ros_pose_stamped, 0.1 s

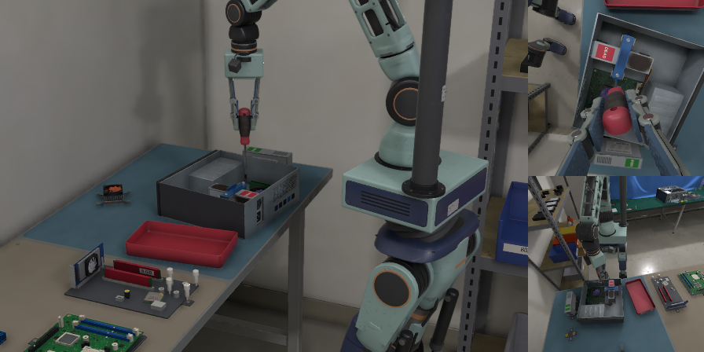R 484 25 268, 0 0 -100, 79 62 0, 29. Base. Camera -775 1574 945, 56 -73 -38, -79 -61 0
pose: {position: {x: 0.4838, y: 0.0245, z: 0.2676}, orientation: {x: 0.438, y: 0.899, z: -0.001, w: 0.001}}
gripper: {position: 0.0287}
base: {forward: 0.0000, left: 0.0000, turn_left: 0.000}

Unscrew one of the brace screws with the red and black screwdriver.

pose: {position: {x: 0.4838, y: 0.0237, z: 0.2679}, orientation: {x: 0.643, y: 0.766, z: 0.001, w: 0.002}}
gripper: {position: 0.0194}
base: {forward: -0.0001, left: 0.0000, turn_left: 0.000}
